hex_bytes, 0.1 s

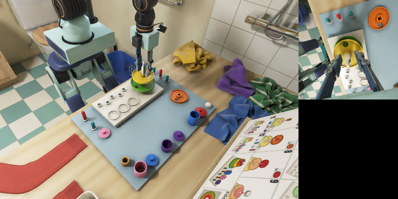R -2 499 637, 0 100 0, 74 0 -68, 42. Base. Camera 634, 3 74 68, 100 -4 0

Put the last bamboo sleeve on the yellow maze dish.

7DF8116EA7FB800779B2F800800800
